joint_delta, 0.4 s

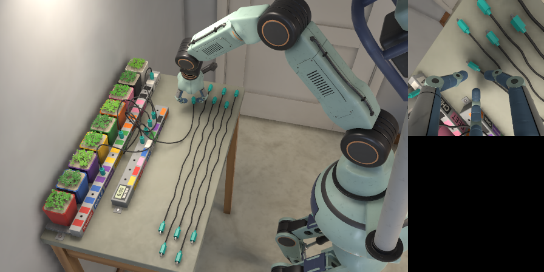R joints 18 32 92 -20 39 -110, 514 -243 902, 8 -30 -95, -27 91 -31, 36, tips 0 -26 147, 23 13 147, -22 13 147. Torso joints 250. Base. Camera 214 810 1909, 16 -65 -74, -97 -23 0

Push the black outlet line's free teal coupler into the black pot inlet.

R520528489516482472488t500505500i495497500m505497500 B500500500
